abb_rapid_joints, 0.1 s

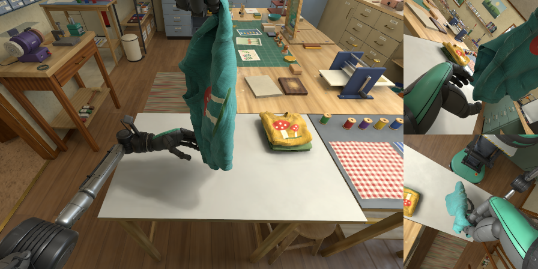R joints 127 16 -88 82 116 -105 -101, 427 -14 1387, 70 -12 -70, -69 12 -71, 0, tips 15 40 125, 21 53 126, 4 49 127, -13 47 122, -28 48 109. L joints 26 15 -21 62 112 -81 -9, 440 23 1012, -62 -78 -5, -78 62 -1, 49, tips 15 -16 124, 21 -79 126, 4 -80 125, -13 -81 121, -28 -83 109. Torso joints 394. Base. Head 0 46. Camera 87 0 1454, 69 0 -73, 0 -100 0
T_ROB_R: MoveAbsJ [127.5,16.4,-87.8,82.4,115.9,-104.5,-100.8], vmax, fine, tool0;
T_ROB_R: g_MoveTo 0.0;
T_ROB_R: Set_thumb [15.2,40.0,124.6];
T_ROB_R: Set_index [21.3,52.6,126.0];
T_ROB_R: Set_middle [4.5,49.4,126.7];
T_ROB_R: Set_ring [-12.8,46.9,121.9];
T_ROB_R: Set_little [-28.0,48.5,109.3];
T_ROB_L: MoveAbsJ [26.1,15.3,-20.9,62.2,111.7,-80.7,-9.5], vmax, fine, tool0;
T_ROB_L: g_MoveTo 49.1;
T_ROB_L: Set_thumb [15.3,-15.8,124.3];
T_ROB_L: Set_index [20.9,-79.5,125.6];
T_ROB_L: Set_middle [3.9,-80.4,125.3];
T_ROB_L: Set_ring [-12.6,-81.0,121.3];
T_ROB_L: Set_little [-27.6,-82.7,109.1];
Set_torso [394.4];
Set_base [0.0,0.0,0.0];
Set_head [-0.1,45.9];

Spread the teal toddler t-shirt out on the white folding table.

T_ROB_R: Set_thumb [21.3,83.1,98.5];
T_ROB_R: Set_index [18.8,27.9,113.1];
T_ROB_R: Set_middle [5.1,34.2,117.8];
T_ROB_R: Set_ring [-12.8,47.2,121.9];
T_ROB_R: Set_little [-27.9,49.2,109.3];
T_ROB_L: MoveAbsJ [24.0,15.0,-21.1,65.3,111.5,-79.2,-8.2], vmax, fine, tool0;
T_ROB_L: g_MoveTo 49.0;
T_ROB_L: Set_thumb [14.6,-14.5,124.3];
T_ROB_L: Set_index [20.9,-79.3,125.6];
T_ROB_L: Set_middle [3.9,-79.1,125.3];
T_ROB_L: Set_ring [-12.6,-80.0,121.3];
T_ROB_L: Set_little [-27.5,-81.8,109.1];
